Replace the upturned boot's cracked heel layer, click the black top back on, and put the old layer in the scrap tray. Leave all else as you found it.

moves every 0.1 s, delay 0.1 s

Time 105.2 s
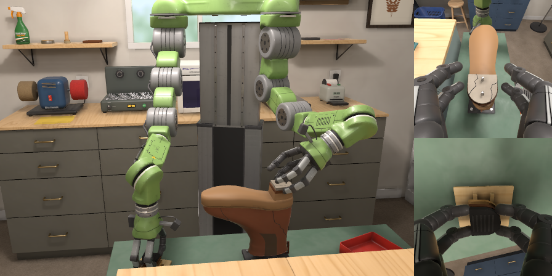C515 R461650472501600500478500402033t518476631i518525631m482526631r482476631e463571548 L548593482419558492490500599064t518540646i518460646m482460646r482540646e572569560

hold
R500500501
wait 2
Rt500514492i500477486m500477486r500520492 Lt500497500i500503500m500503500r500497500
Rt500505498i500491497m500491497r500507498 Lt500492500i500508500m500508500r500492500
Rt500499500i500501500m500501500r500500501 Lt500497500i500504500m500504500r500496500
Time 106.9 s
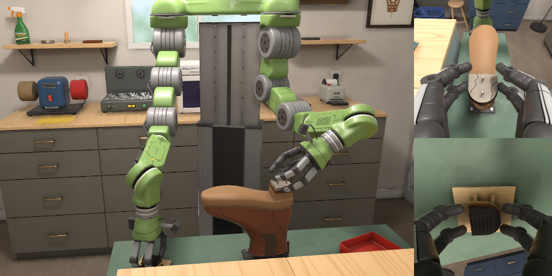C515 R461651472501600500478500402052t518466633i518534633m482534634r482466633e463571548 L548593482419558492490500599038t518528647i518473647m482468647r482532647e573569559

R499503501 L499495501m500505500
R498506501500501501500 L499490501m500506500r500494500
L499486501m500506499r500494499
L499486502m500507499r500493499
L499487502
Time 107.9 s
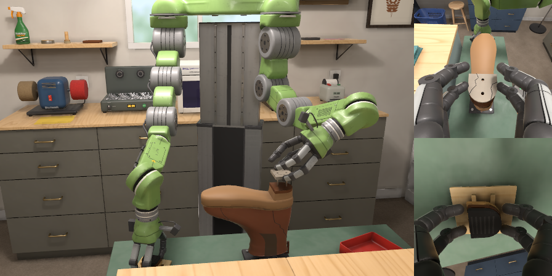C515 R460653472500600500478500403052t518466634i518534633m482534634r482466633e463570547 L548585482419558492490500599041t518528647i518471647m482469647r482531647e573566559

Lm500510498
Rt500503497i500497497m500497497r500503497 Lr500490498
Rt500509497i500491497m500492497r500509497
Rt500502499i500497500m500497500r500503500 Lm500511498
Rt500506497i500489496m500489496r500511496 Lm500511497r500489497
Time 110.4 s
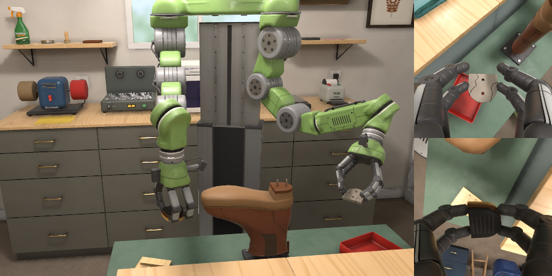C515 R481609464500600500550500414038t519474631i518528631m482528631r482474630e472560541 L601606487462579453421499562041t518528647i518471647m482469647r482531647e576574572

R539468499501481500500 L517522501497480499500m500518496
R541470501501481500500 L515520500497480499500m500518495r500482495
R543473503500481500500 L513519500497480499500
R545475504500481499500 L511518500497480500500m500519495r500481495
R546478506500481499500 L509517500497480500500
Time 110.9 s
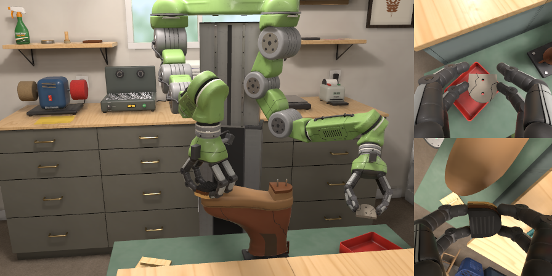C515 R503593464499600500578501437038t519474631i518528631m482528631r482474630e483549537 L610618486482577439404501530041t518528647i518471647m482469647r482531647e570581579

R545482508500481499500 L508516500497481500500
R545486510500481500500t500521488m500471484r500527485 L507515499497481501500
R543490511500481500500 L506513499498480501500m500520495r500480495
R542493512500481499500 L504512500499481500500
R539497514500480499500 L502510500500484499500m500520494r500480494
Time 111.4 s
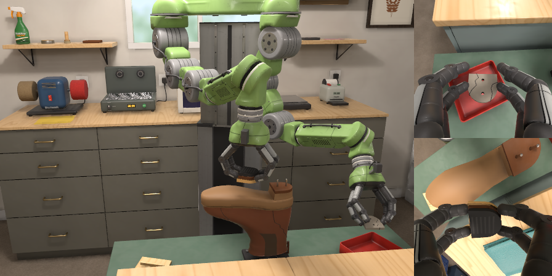C515 R528586468499600500595501468038t519474631i518528631m482528631r482474630e496539537 L616626485503574433400499494041t518528647i518471647m482469647r482531647e564584585

R537500515500480500500 L501507500500489499500
R535504515500481500500 L499503501500494499500m500521494r500479494
R532507514499482499500
R523508512499486499500
R515506509500490499500
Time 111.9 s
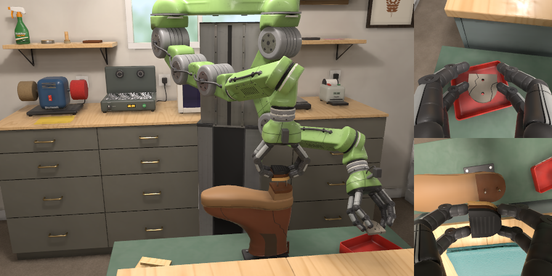C515 R547588474499600500600501503038t519474631i518528631m482528631r482474630e506536540 L617629485513574435402500480041t518528647i518471647m482469647r482530647e562584588

R507503505500495499500 Lm500522494r500478494
hold
hold
Lm500522493
R499499503 L500499501r500477493
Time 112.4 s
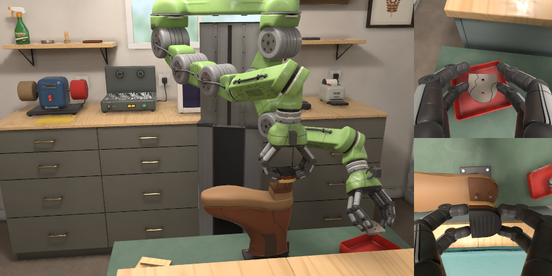C515 R550590476500600500600500510038t519474631i518528631m482528631r482474630e508536541 L616629485513574435402500480041t518528647i518471647m482470647r482530647e562584588

R499499505 Lm500523493
R498499508
R497499513
R497500517 Lr500476493
R497500515501500501500
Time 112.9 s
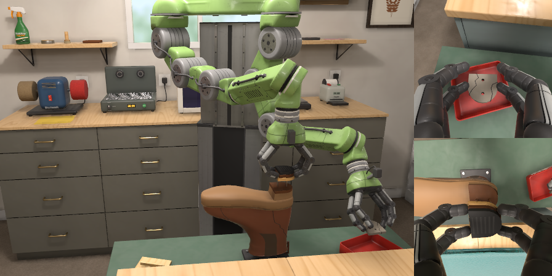C515 R550590479500600500600500509038t519474631i518528631m482528631r482474630e508540543 L617629484513574435402500480041t518528647i518471647m482470647r482530647e562584588

R497501510 Lm500524493
R498503505
R499505502
R499504501 Lm500524493r500475493
R499504501 Lm500525492r500475492
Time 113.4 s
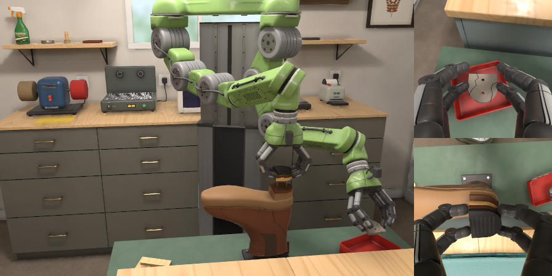C515 R549592483499600501600501509038t519474631i518528631m482528631r482474630e507544545 L617629484513574435402500480041t518528647i518471647m482470647r482530647e562584588

R499504502
R499504502
R499505502t499521487i501470483m501471484r501527486 Lr500474492
R499505502
R499505502 Lm500526492
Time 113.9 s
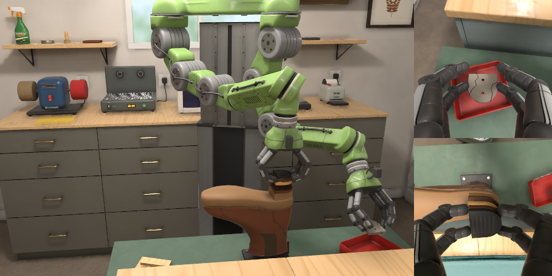C515 R549595483499600501600501509038t519474631i518528631m482528631r482474630e507545545 L617629485513574435402500480041t518528647i518471647m482470647r482530647e562584588

R499504502
hold
Lr500473492
R499500502 Lm500526491
Lm500527491r500473491
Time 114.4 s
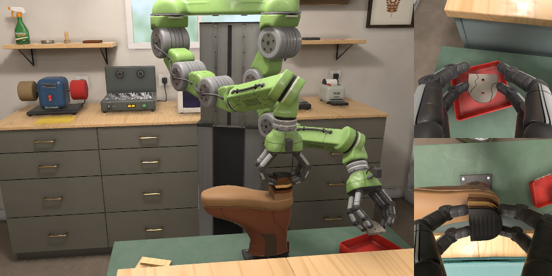C515 R549596483499600501600501510038t518474631i518528631m482528631r482474630e507546546 L617629484513574435402500480041t518528647i518471647m482470647r482530647e562584588

R499500502t500516491i501477488m501477489r501520491
R499502502t500506497i500491497m500491497r500507498
R499504502t500499500i500501500m500501500r500499500 Lr500472491
R499503502t500498500
Rt500498500i500503500m500503500r500498500
